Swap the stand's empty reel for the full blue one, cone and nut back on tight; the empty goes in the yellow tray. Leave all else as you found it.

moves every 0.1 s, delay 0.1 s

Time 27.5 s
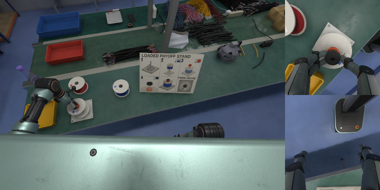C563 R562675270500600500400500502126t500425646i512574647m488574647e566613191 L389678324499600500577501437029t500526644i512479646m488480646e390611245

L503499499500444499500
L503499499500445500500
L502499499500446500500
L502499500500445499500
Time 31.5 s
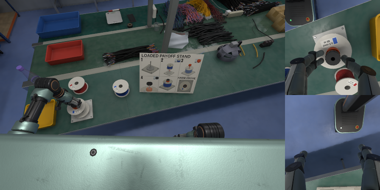C563 R562675270500600500400500502126t500425646i512574647m488574647e566613191 L389678324500600500402500521044t500531646i512470647m488470647e390611245

L501499500501556500500
L500499499500556501500
L500499499500556501500
L501499500500551500500
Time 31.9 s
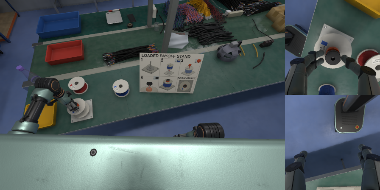C563 R562675270500600500400500502126t500425646i512574647m488574647e566613191 L389678324500600500451500587044t500531646i512470647m488470647e390611245

L501499500500531500500
L501499499500512500500
hold
hold
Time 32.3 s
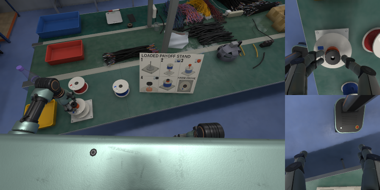C563 R562675270500600500400500502126t500425646i512574647m488574647e566613191 L389678324500600500488500599044t500531646i512470647m488470647e390611245

Lt500495500i500504500m500505500
L501499500500499500500i500505500
L501499500500498500500t500494500i500505500m500505500
L501499499500497500500t500500499i500505500m500505500
L500499499500497500500t500501500i500505500m500505500
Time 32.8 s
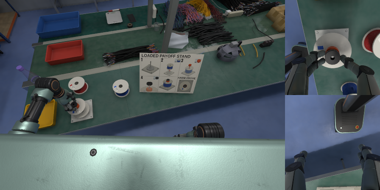C563 R562675270500600500400500502126t500425646i512574647m488574647e566613191 L389678324500600500486500599036t500527646i512475647m488475647e390611245

L500499499500495500500i500499500m500505500
L500499499500489500500i500499500m500502500
L501499500500481500500t500488496i500509497m500508497
L501499500500467500500t500478493i500517495m500515495
